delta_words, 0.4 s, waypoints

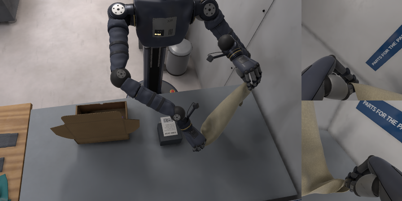R 272 1056 345, 26 95 -16, 62 -29 -73, 0, tips 19 47 124, 22 58 128, 5 41 122, -13 47 122, -27 49 109. L 443 765 507, 45 66 -61, -13 72 68, 0, tips 13 -40 125, 21 -49 125, 5 -49 125, -12 -47 121, -28 -49 110. Base. Camera 1196, 2 87 49, 100 -3 0

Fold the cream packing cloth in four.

R right 22 down 68 near 2 tipaway 0t501530483i497475489m499497498r500501500l499500500 L left 14 down 18 away 1 tipaway 1 ccw 2 tipright 1t506465482i497520490m500509496r500500500l500500500 B500500501
